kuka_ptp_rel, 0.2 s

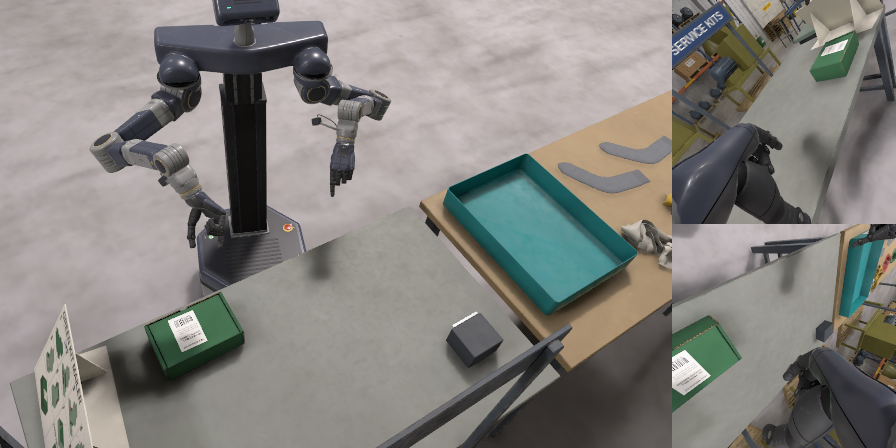R joints 40 86 -61 81 81 -75 -92, 636 -181 340, 81 -15 -57, -17 87 -47, 42, tips 15 8 124, 15 86 126, 7 44 74, -10 40 66, -21 39 60. L joints 96 61 -76 138 68 -76 13, 362 241 222, 13 -4 -99, -93 34 -14, 61, tips 15 5 125, 15 -99 125, 6 -44 75, -10 -40 66, -22 -39 59. Torso joints 589. Base. Camera 1540 -150 1528, -60 21 -77, 22 97 9

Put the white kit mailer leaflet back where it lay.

R: PTP_REL {A1 0.32, A2 0.79, A3 -0.20, A4 -0.86, A5 0.74, A6 -0.35, A7 -2.28}
R: GRIP(41.4)
L: PTP_REL {A1 -0.05, A2 0.05, A3 0.08, A4 -0.01, A5 0.05, A6 -0.03, A7 0.04}
L: GRIP(60.5)
